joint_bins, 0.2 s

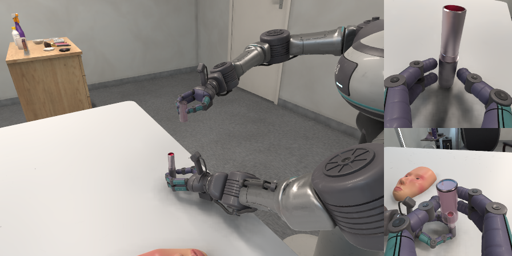R joints 84 15 81 78 15 -6 -20, 436 118 156, 35 92 -16, 94 -35 1, 10, tips 0 -11 95, 8 11 97, -8 11 97. L joints 68 55 72 98 -54 30 44, 448 173 20, 88 -41 -24, -42 -91 0, 17, tips 0 14 95, 8 -15 97, -8 -14 96. Torso joints 204. Camera 278 620 384, 24 -85 -46, -96 -26 -3

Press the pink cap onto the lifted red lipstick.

128 128 128 128 128 128 128 0 128 128 128 128 128 128 128 128 128 128 128 128 128 128 128 128 68 128 128 128 128 128 128 128 128 128 128
